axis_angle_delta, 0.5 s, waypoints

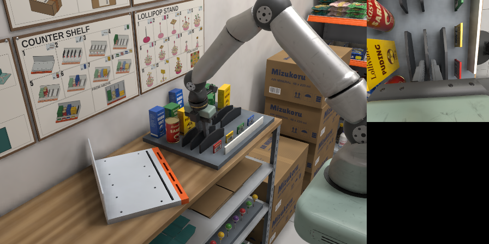R 585 -56 59, 0 -21 -98, -100 0 0, 15. Base. Camera -77 885 688, 56 -69 -45, -79 -61 -3

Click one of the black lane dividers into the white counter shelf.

position: 0.0 0.0 1.8; rotation: -0.01 0.03 1.00 1.0; gripper: 0.0
